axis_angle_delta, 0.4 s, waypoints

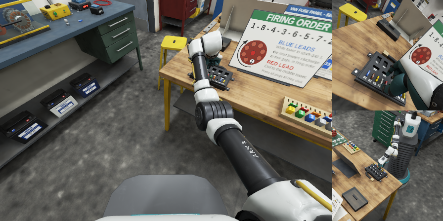R 718 -239 77, 0 1 -100, 83 -55 0, 15, tips 15 26 124, 15 68 125, 6 43 74, -10 40 66, -21 39 59. Base. Camera 103 -3 530, 59 -1 -81, -1 -100 0

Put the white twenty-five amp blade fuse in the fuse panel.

position: 0.2 -0.1 -1.2; rotation: 0.35 0.89 -0.30 9.3; gripper: 1.4; thumb: 0.0 0.0 0.0; index: 0.0 0.0 0.0; middle: 0.0 0.0 0.0; ring: 0.0 0.0 0.0; little: 0.0 0.0 -0.1
